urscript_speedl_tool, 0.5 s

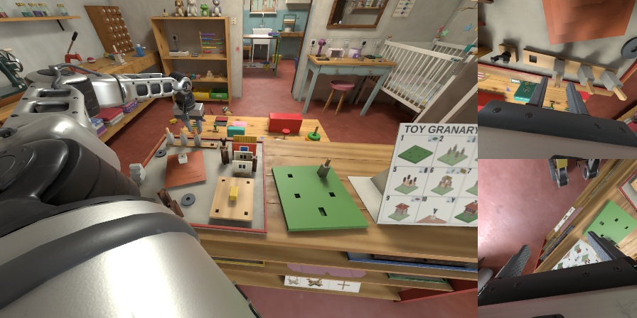R 362 95 -7, 0 100 0, -73 0 69, 110. L -192 381 603, 2 98 21, -99 0 10, 36. Base. Head 43 43. Camera 481, 0 68 73, 100 0 0

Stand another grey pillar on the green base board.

speedl(in_tool([0.000, 0.000, 0.000, 0.00, 0.00, 0.00]), a=5) # right
rq_move(0) # right
speedl(in_tool([0.005, 0.000, 0.025, 0.00, 0.00, 0.00]), a=5) # left
rq_move(172) # left
set_base([0.000, 0.000, 0.000])
set_head([0.00, 0.00])
